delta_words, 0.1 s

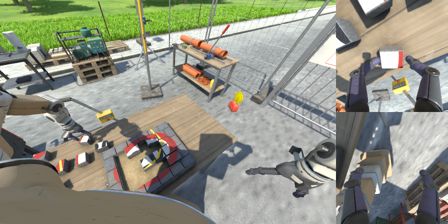R 380 477 91, 0 100 0, 88 0 -47, 126, tips 0 -74 146, 0 74 147. L -531 636 361, 0 100 0, -99 0 -11, 57, tips 0 40 146, 0 -34 147. Base. Camera 1484, 0 73 68, 100 0 0

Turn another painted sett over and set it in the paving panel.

Rt500500500i500500500 L down 3 tipaway 0 close 11t500494499i500511497 B500500500
